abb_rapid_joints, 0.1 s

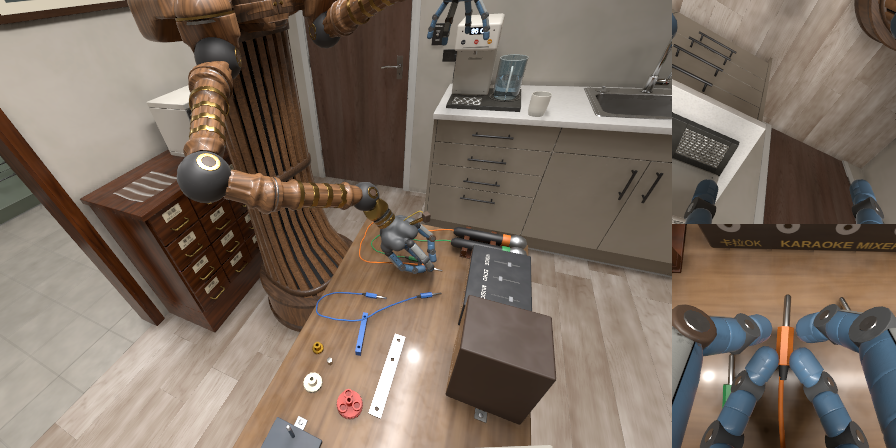R joints 50 73 -121 106 19 -48 -149, 741 -162 50, 63 17 -76, -33 -83 -46, 22, tips 0 -27 179, 27 0 179, 5 14 175, -14 -6 176. L joints -16 108 74 113 -112 -97 -10, 469 568 528, 0 0 -100, 0 -100 0, 195, tips 0 110 179, 110 0 179, 0 -110 179, -110 0 179. Torso joints 420. Base. Camera 985 -786 754, -53 56 -63, 77 62 -10
T_ROB_R: MoveAbsJ [49.5,73.2,-121.1,106.2,19.3,-47.9,-148.8], vmax, fine, tool0;
T_ROB_R: g_MoveTo 22.0;
T_ROB_R: Set_thumb [0.0,-27.1,179.2];
T_ROB_R: Set_index [27.0,-0.2,178.8];
T_ROB_R: Set_middle [5.3,14.5,174.6];
T_ROB_R: Set_ring [-13.9,-5.6,175.6];
T_ROB_L: MoveAbsJ [-16.4,107.8,74.1,112.5,-112.5,-97.1,-10.1], vmax, fine, tool0;
T_ROB_L: g_MoveTo 195.4;
T_ROB_L: Set_thumb [0.0,109.8,178.8];
T_ROB_L: Set_index [109.9,0.0,178.8];
T_ROB_L: Set_middle [0.0,-109.9,178.8];
T_ROB_L: Set_ring [-109.8,0.0,178.8];
Set_torso [420.1];
Set_base [0.0,0.0,0.0];

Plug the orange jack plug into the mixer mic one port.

T_ROB_R: MoveAbsJ [44.8,73.3,-119.0,103.6,23.5,-48.7,-150.2], vmax, fine, tool0;
T_ROB_R: g_MoveTo 6.5;
T_ROB_R: Set_index [27.1,-0.2,178.8];
T_ROB_R: Set_middle [-2.7,3.8,167.9];
T_ROB_R: Set_ring [-2.6,2.6,169.4];
T_ROB_L: MoveAbsJ [-16.3,107.8,74.0,112.5,-112.5,-97.2,-10.1], vmax, fine, tool0;
